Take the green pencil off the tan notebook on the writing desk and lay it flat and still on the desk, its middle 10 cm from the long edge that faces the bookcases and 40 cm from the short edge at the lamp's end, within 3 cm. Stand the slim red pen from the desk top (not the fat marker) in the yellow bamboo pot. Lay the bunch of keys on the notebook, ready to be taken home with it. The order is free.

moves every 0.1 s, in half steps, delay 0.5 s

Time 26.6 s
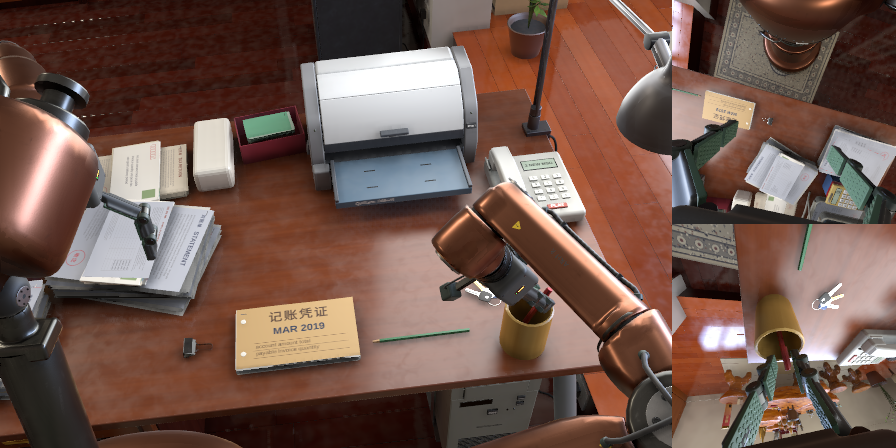C546 R566734428551582527453500588026e578674337 L407675406500600500401500490138e331642376

R469456522483472524540
R470474533481470524540
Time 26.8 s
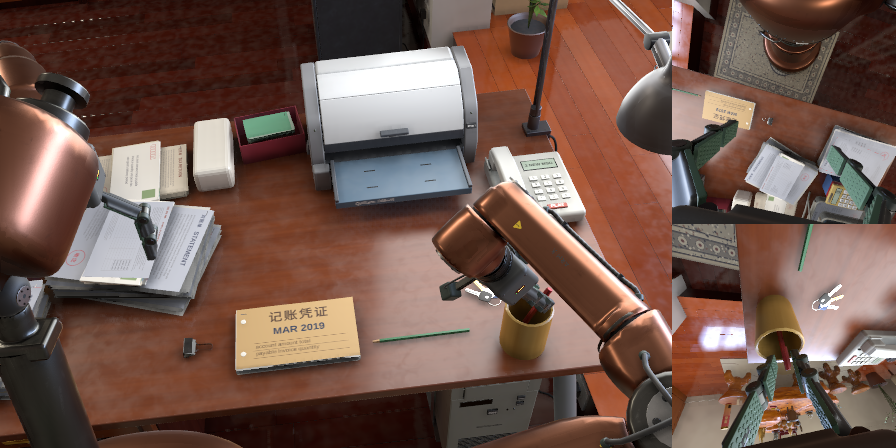C546 R565730428548583527450500587026e578674335 L407675406500600500400500490138e331643376

R471486542481470524540
R474500549479470521540
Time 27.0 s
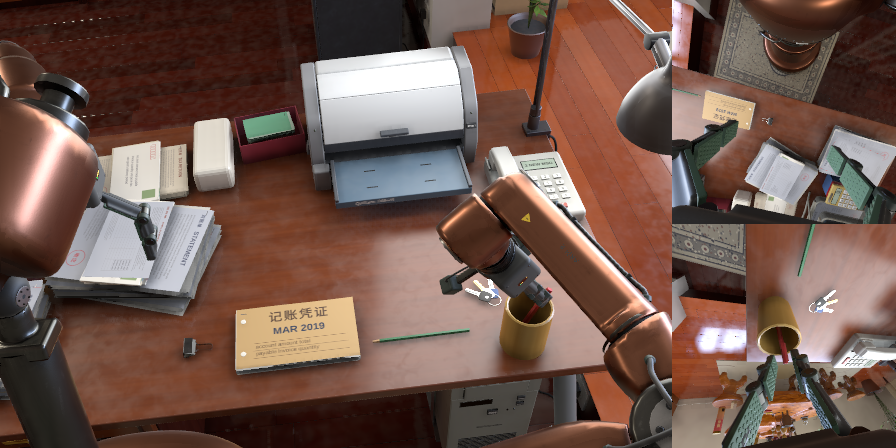C546 R562724428540587528444500583029e578673334 L407675406500600500400500490138e331642376

R476510554477470521500
R477524558478470519500
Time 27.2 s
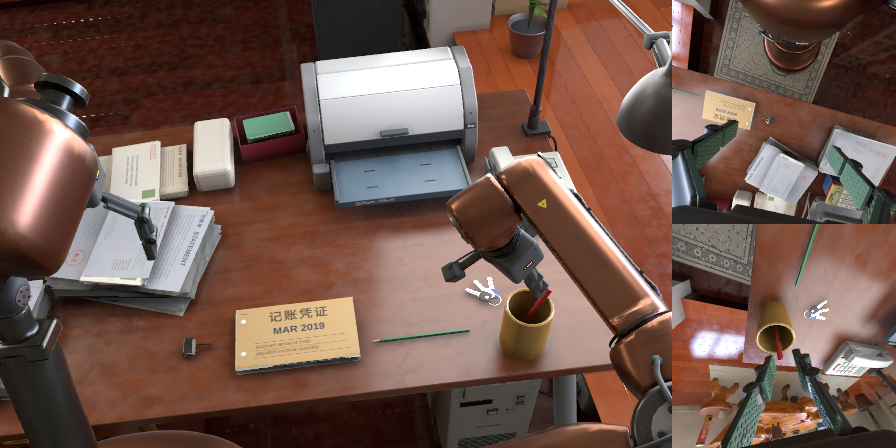C546 R560721429534590526438500579040e578673336 L407675406500600500400500490138e331642376

R477536558476470518500
R478560556477472516500
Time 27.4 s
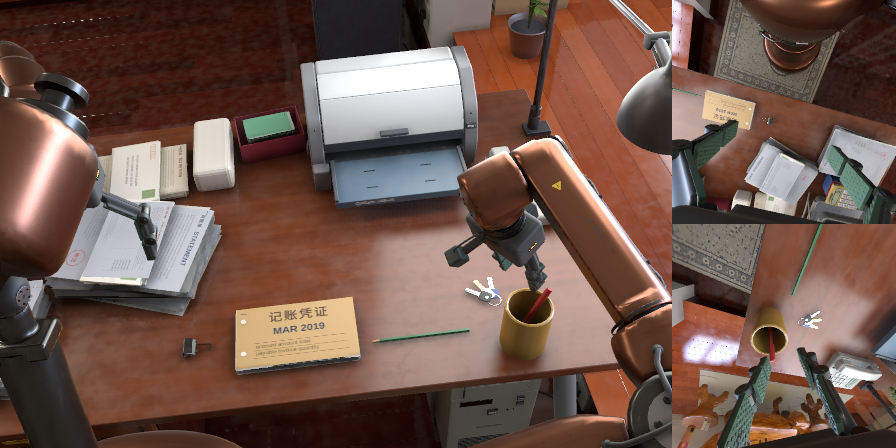C546 R557719433524594523431500572057e578674340 L407675406500600500401500490138e331642376

R479582552480474513500e477524579
R486604542485480508500e483526558
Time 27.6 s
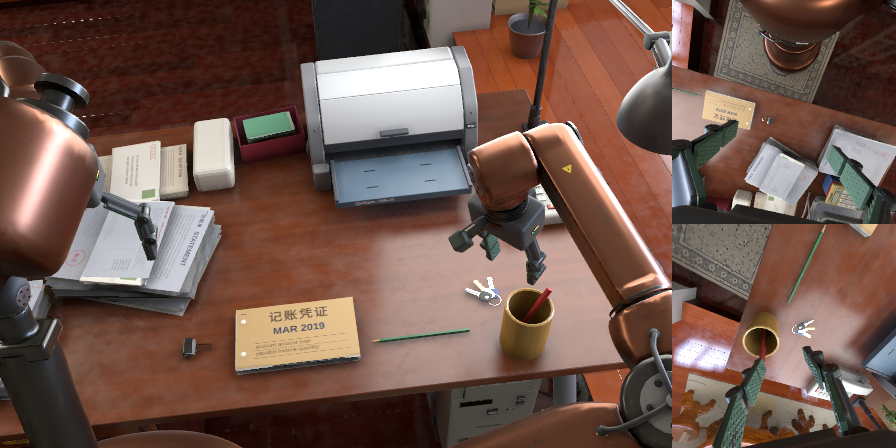C546 R555720439514598517423500564079e577676347 L407675406500600500400500490138e331642376

R490608528490486505500
R494596513
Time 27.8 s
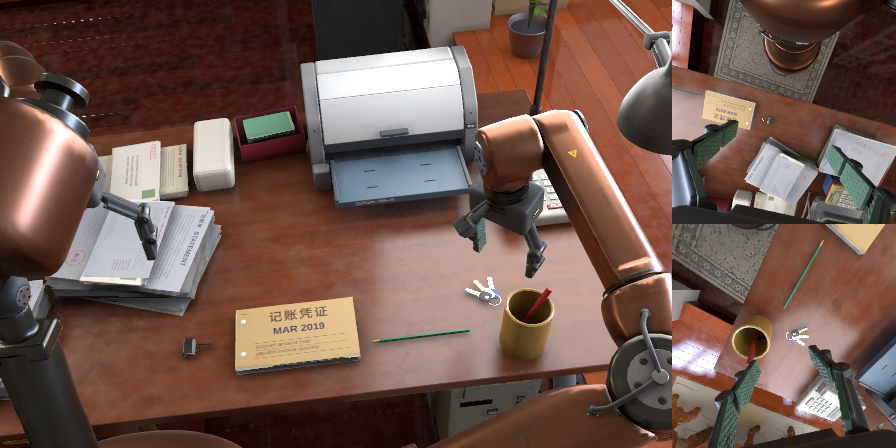C546 R553722443509599512419500558088e575678355 L407675406500600500400500490138e331642376

R496574505498496501500
R499542502
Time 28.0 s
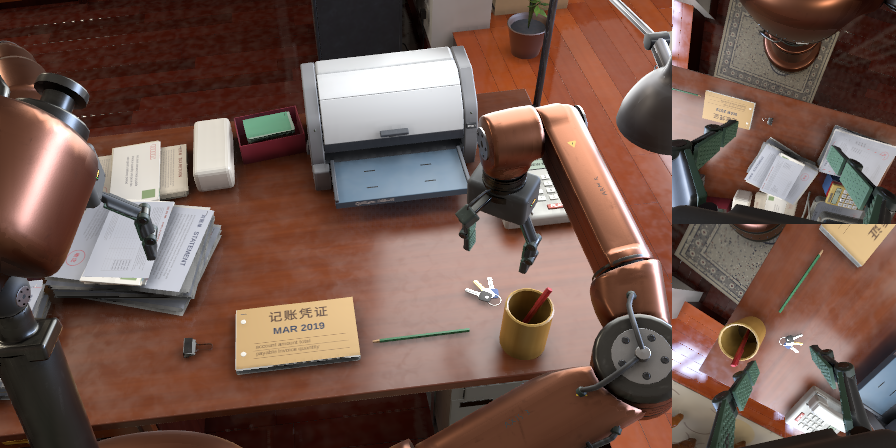C546 R551729448503600505414500551088e573681363 L407675406500600500400500490138e331642376

hold
R501506498
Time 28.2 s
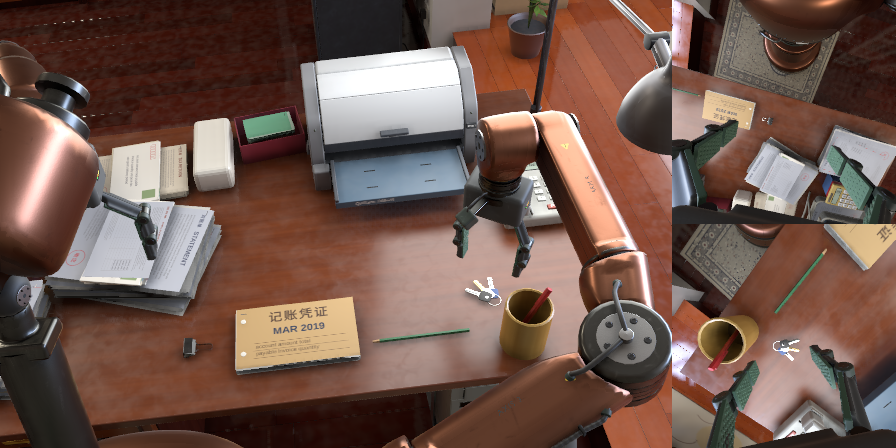C546 R550741451500600500411500546088e572684367 L407675406500600500400500490138e331642376

R499502498
hold
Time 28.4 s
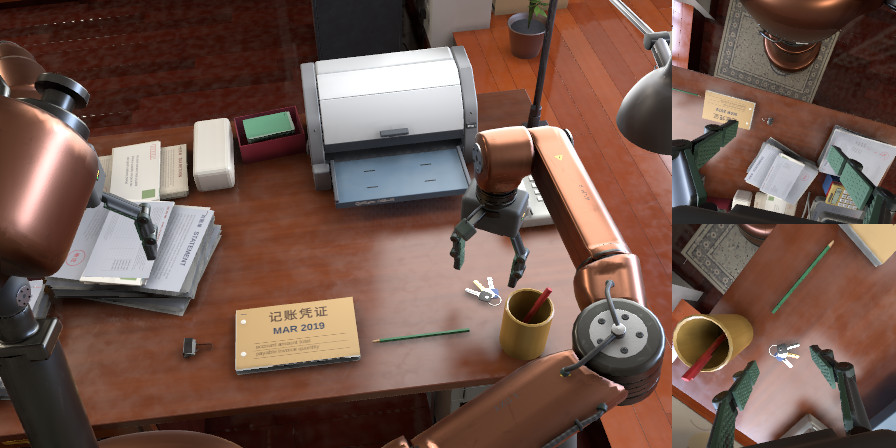C546 R550746452500600500411500545088e572686368 L407675406500600500400500490138e331642376

hold
hold
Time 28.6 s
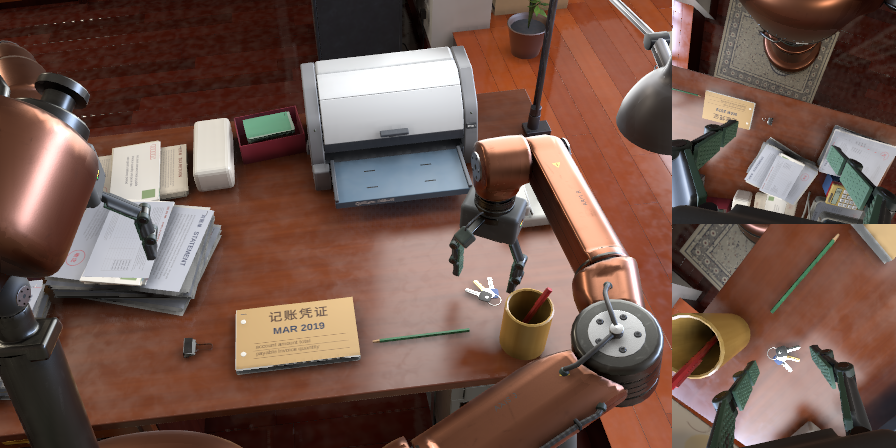C546 R550748452500600499411500545088e572686368 L407675406500600500401500490138e331642376

R502516501
R504534499502498501500
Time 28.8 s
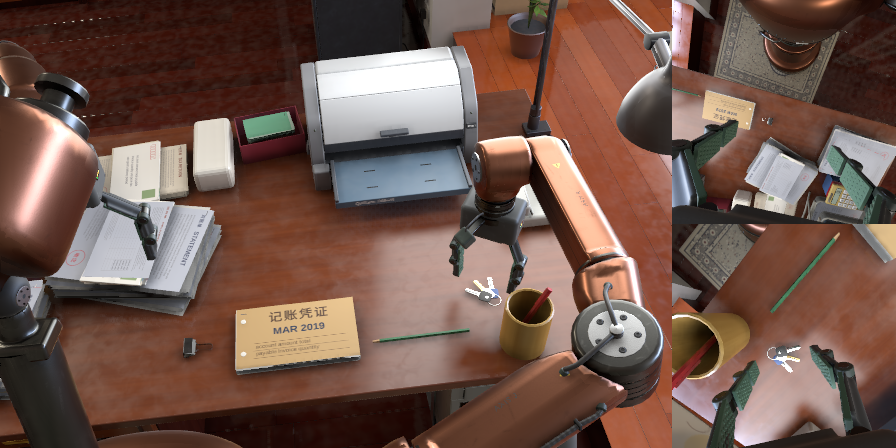C546 R550748452500600500411500545088e572686368 L407675406500600500401500490138e331642376

R504554499
R502562499
R500556500
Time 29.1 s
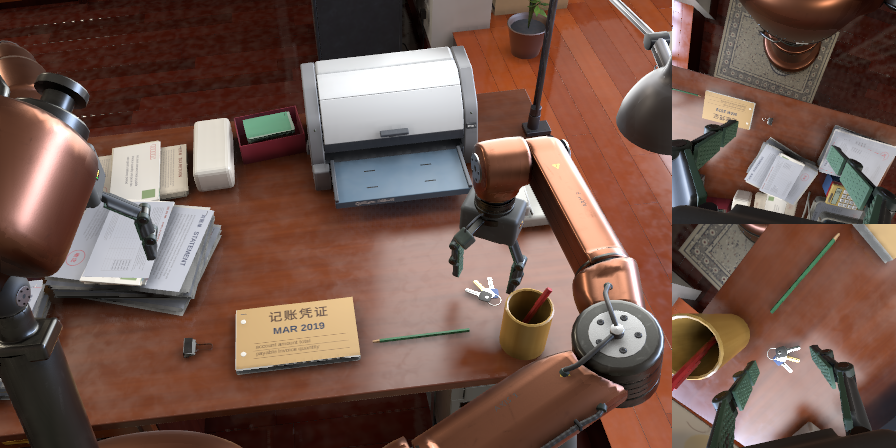C546 R550748452500600500411500545088e572686368 L407675406500600500401500490138e331642376

R500544500
R500524500
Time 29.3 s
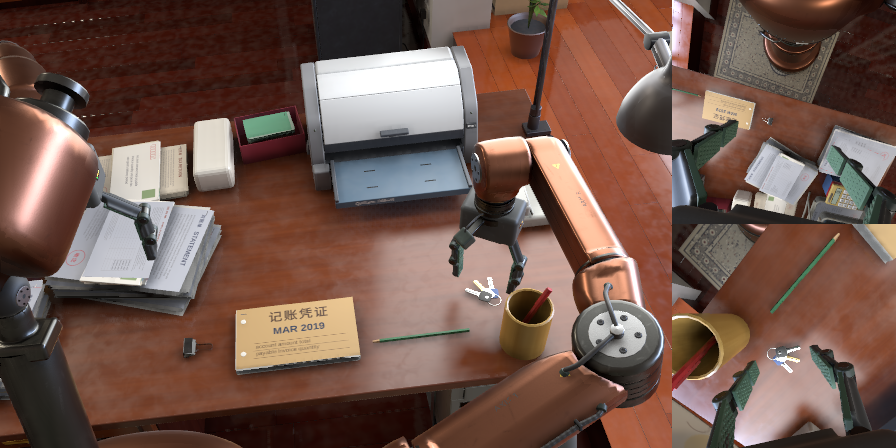C546 R550750452500600500411500545088e572687368 L407675406500600500400500490138e331642376

hold
hold
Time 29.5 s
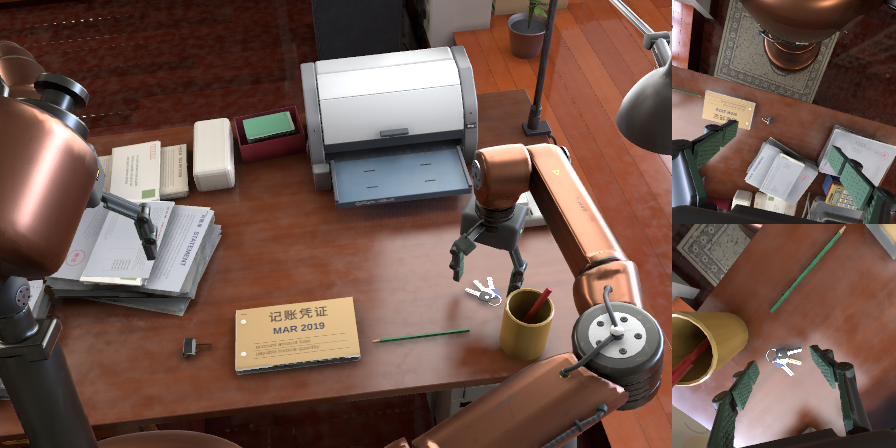C546 R551754452500600500410500544088e573688368 L407675406500600500400500490138e331642376

hold
R498502499500500500460
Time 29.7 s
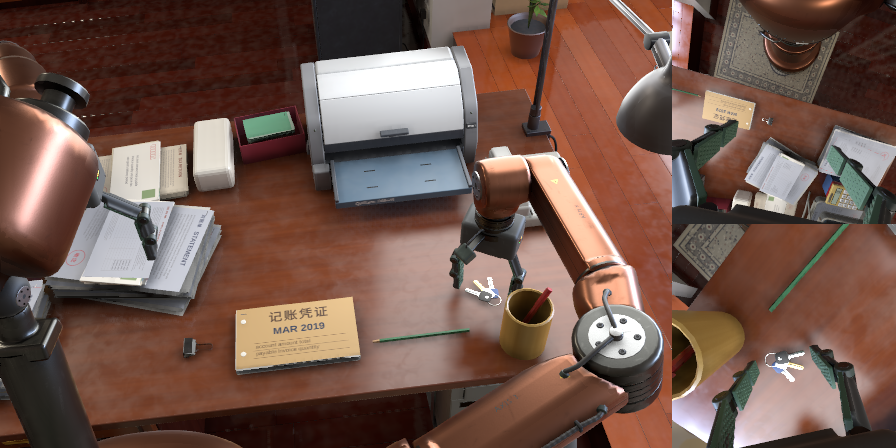C546 R551759452500600500410500544088e573689368 L407675406500600500400500490138e331642376

R498500499500500500490
R498500499500500500490
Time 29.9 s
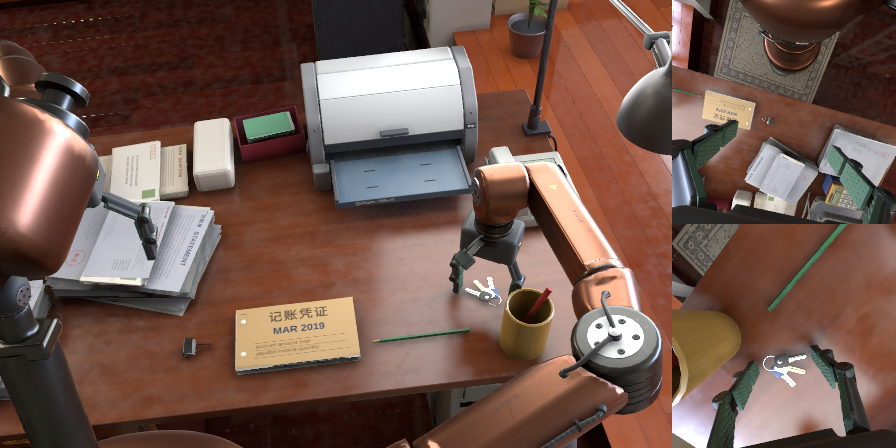C546 R551761452500600500410500544088e573689368 L407675406500600500400500490138e331642376

R501500498500500500460
R501502498500500500490
R501504498500500500490
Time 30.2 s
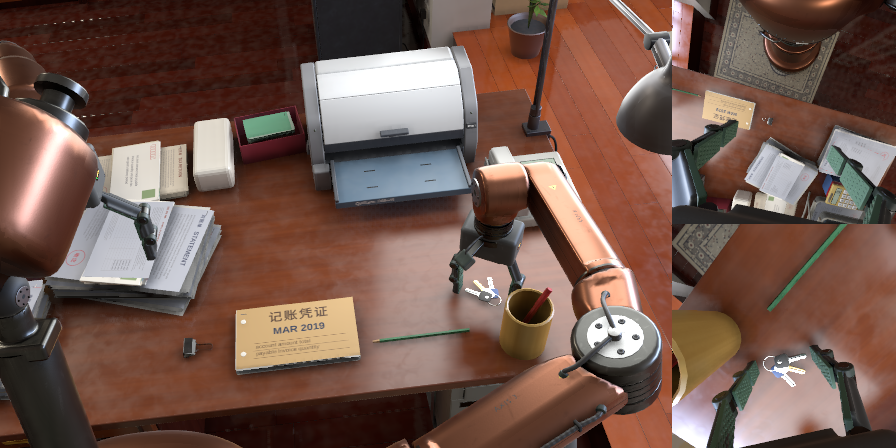C546 R551761452500600500410500544088e573689368 L407675406500600500400500490138e331642376

R500504500500500500490
R500504500500500500490
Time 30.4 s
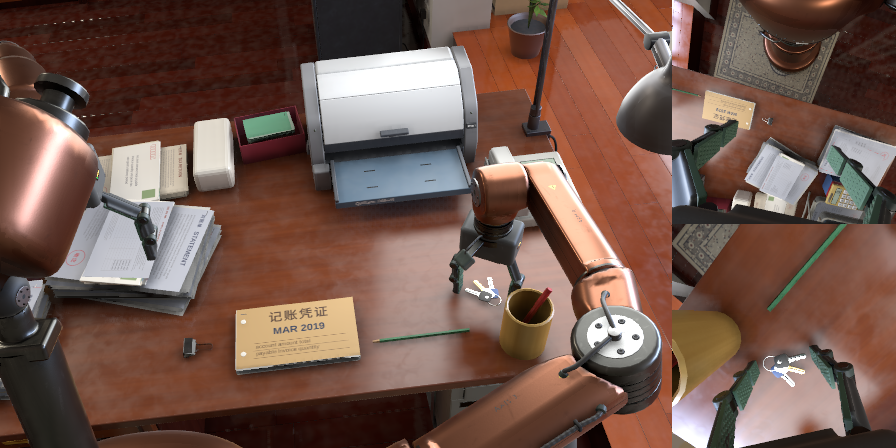C546 R550761452500600500410500544082e573689368 L407675406500600500401500490138e331642376

R500504500500500500490
hold
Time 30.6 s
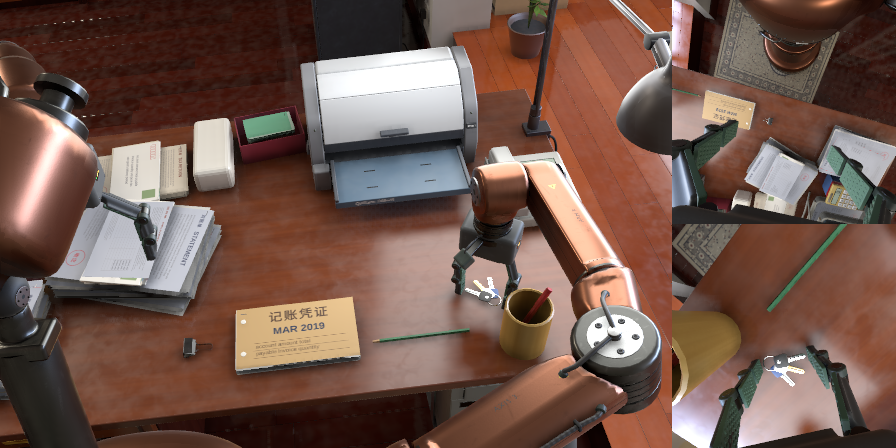C546 R550760452500600500410500544071e573689368 L407675406500600500401500490138e331642376

hold
R498484499500498500500
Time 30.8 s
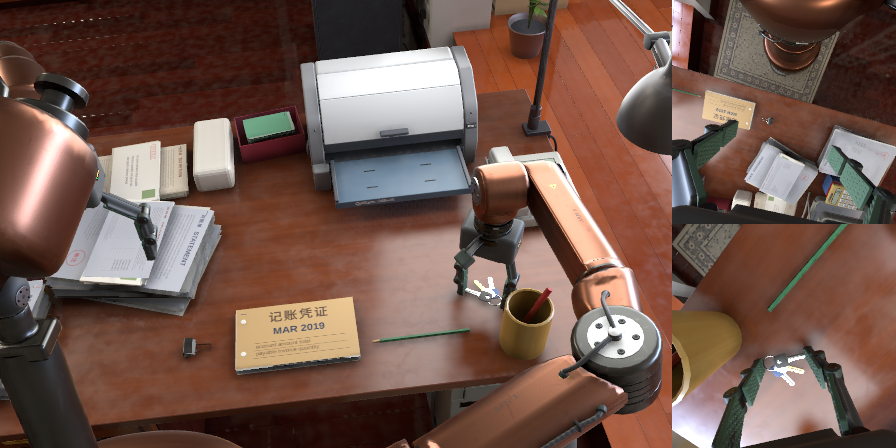C546 R551760452500600500410500544069e573689368 L407675406500600500401500490138e331642376

R488466497
R457446490500492500500
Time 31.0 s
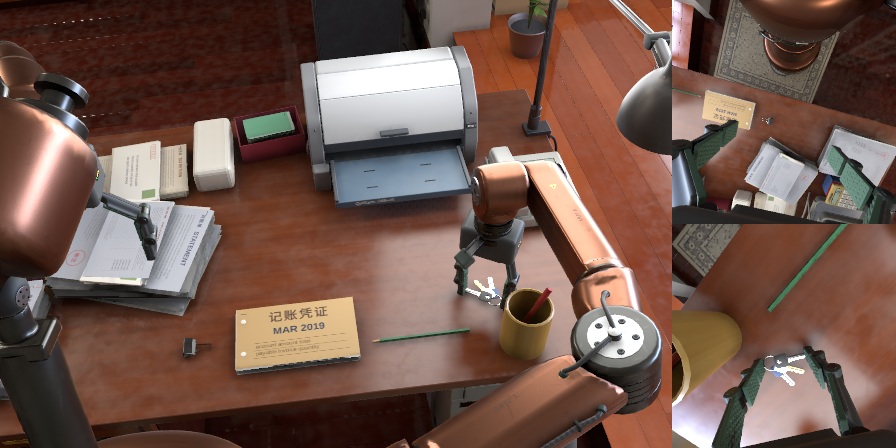C546 R551760452500600500410500544069e573689368 L407675406500600500400500490138e331642376

R423444480500488500500
R393456474500482500500e490484512
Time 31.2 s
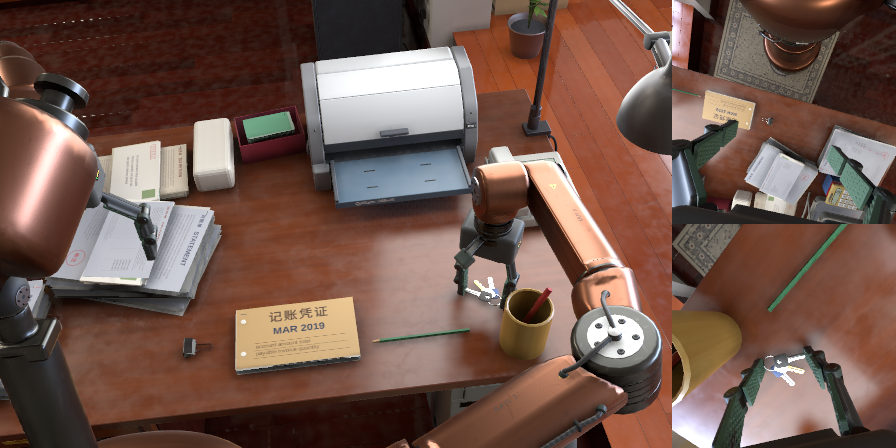C546 R551760452500600500410500544068e573689368 L407675406500600500400500490138e331642376

R378470469500480500500e486486521
R372482467498478501500e483492529
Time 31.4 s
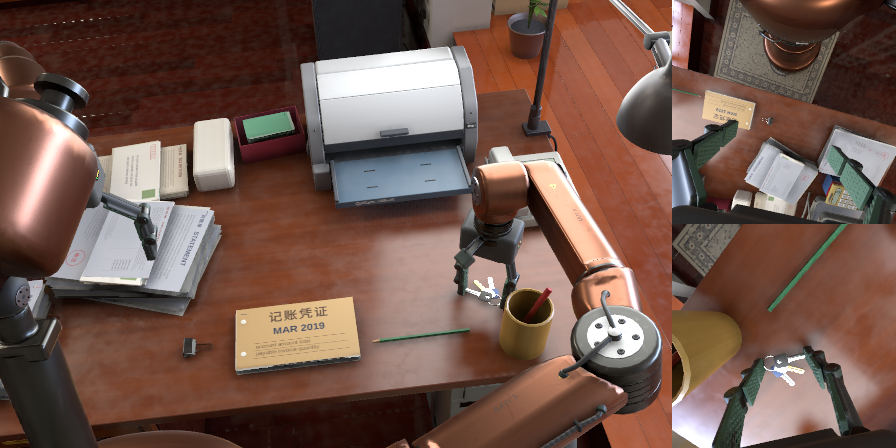C546 R550759452500600500410500544068e573689368 L407675406500600500400500490138e331643376

R370486467498478501500
R370490469498478501500
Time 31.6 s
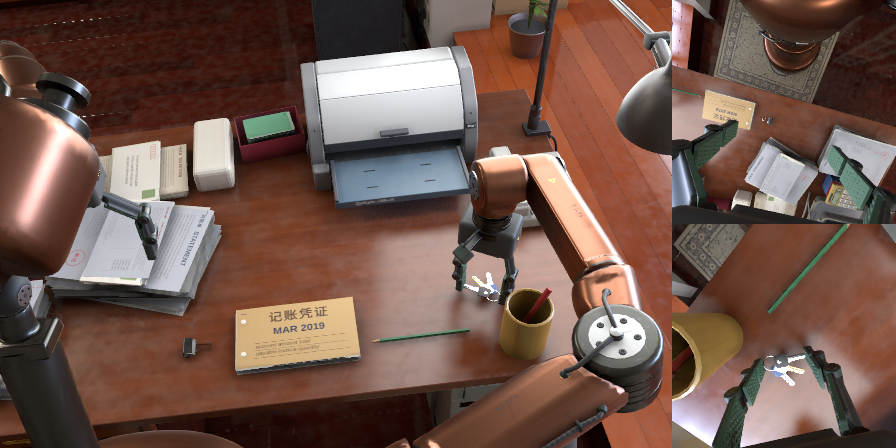C546 R544753450500600500409500541068e573687368 L407675406500600500400500490138e331642376

R370492469499480502500
R370496469499480502500
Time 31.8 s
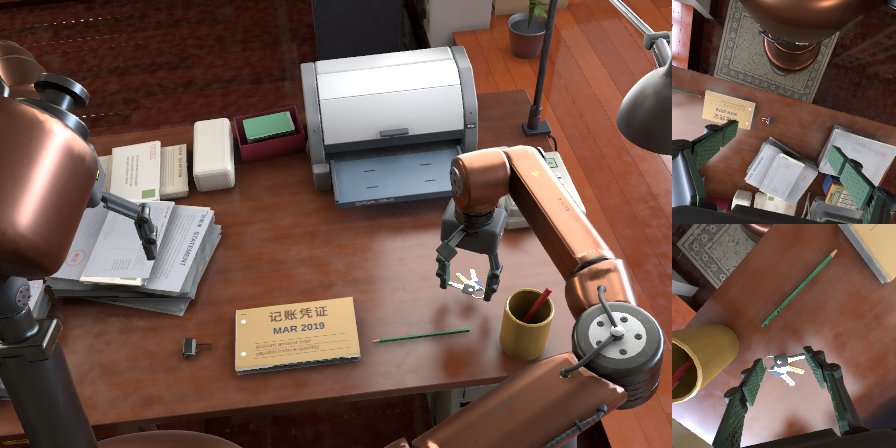C546 R534749448500600501406500535068e572686369 L407675406500600500401500490138e331642376

R370496467499480502500e461502557
R370496467500478500500e450498565
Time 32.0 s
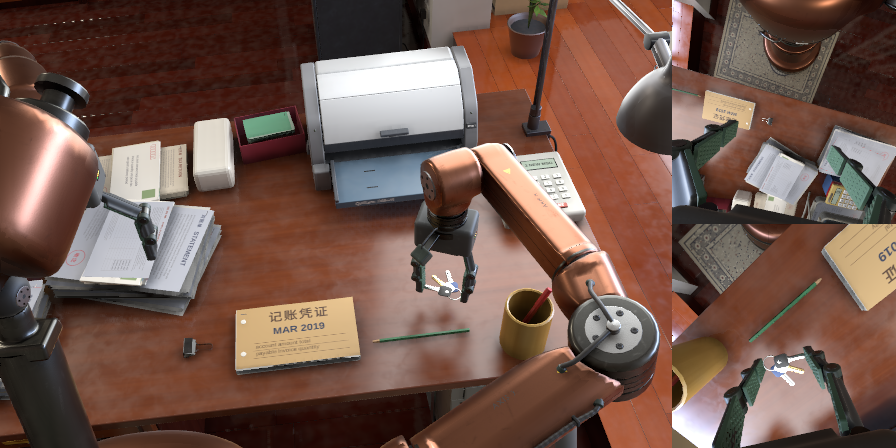C546 R522748445501600500404500528068e570686372 L407675406500600500401500490138e331642376

R370498467500478500500
R370504469500478500500
